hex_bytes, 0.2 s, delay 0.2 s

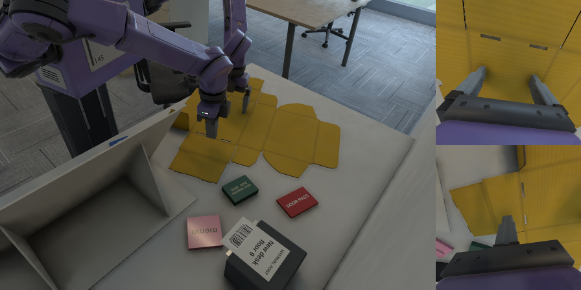R 10 538 598, 2 100 0, 34 -1 94, 0. L 72 581 794, -2 100 -5, 94 0 -34, 94. Base. Camera 596, 4 70 71, 100 -5 0

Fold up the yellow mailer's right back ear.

6B975B95A80776D801FFC800800800800800800000800800800
